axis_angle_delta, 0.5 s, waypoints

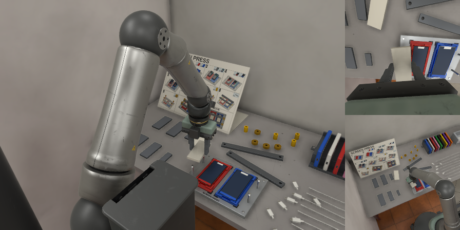R 112 -472 100, 0 0 -100, -99 -15 0, 47. Camera -318 177 757, 54 -64 -55, -79 -62 -5

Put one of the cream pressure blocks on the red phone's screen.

position: -6.4 1.2 -3.6; rotation: -0.01 0.03 -1.00 8.5; gripper: 4.3
